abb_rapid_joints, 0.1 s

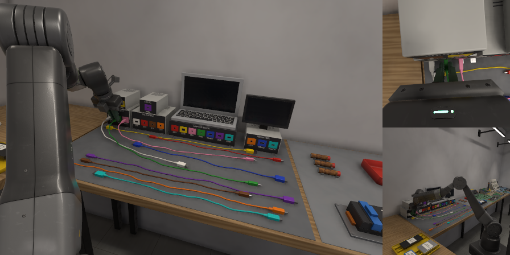R joints -53 46 59 -19 54 45, 577 482 48, 42 13 -90, 28 -96 0, 9. Torso joints 312. Base. Camera 27 -227 392, 79 46 -40, 53 -85 6
MoveAbsJ [-52.7,46.3,59.4,-18.6,54.1,44.5], vmax, fine, tool0;
g_MoveTo 8.7;
Set_torso [312.2];
Set_base [0.0,0.0,0.0];

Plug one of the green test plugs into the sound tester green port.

MoveAbsJ [-52.8,46.2,59.6,-18.6,54.3,44.6], vmax, fine, tool0;
g_MoveTo 23.7;
Set_base [-0.1,0.0,0.0];
